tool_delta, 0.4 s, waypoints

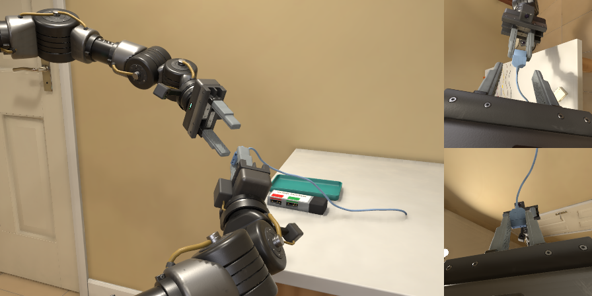R 33 219 705, -4 -33 94, -28 91 30, 27. L 12 191 765, 49 41 -77, -29 91 31, 52. Camera 377, 0 27 96, 100 -1 0

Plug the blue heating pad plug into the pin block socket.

R500500500500500500473 L501500510501500500500
